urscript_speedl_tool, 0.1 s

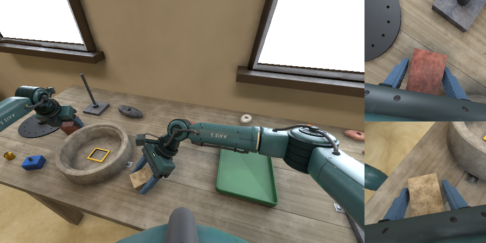R -131 475 254, -60 72 -35, -51 -1 86, 63. L -467 471 500, -3 93 37, 100 0 10, 63. Base. Head 0 42. Camera 510, 0 67 74, 100 0 0

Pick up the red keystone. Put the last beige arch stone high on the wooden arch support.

speedl(in_tool([0.000, 0.000, 0.000, 0.00, 0.00, 0.00]), a=5) # right
rq_move(115) # right
speedl(in_tool([0.002, 0.002, 0.006, 0.00, 0.00, 0.00]), a=5) # left
rq_move(115) # left
set_base([0.000, 0.000, 0.00])
set_head([0.00, 0.00])
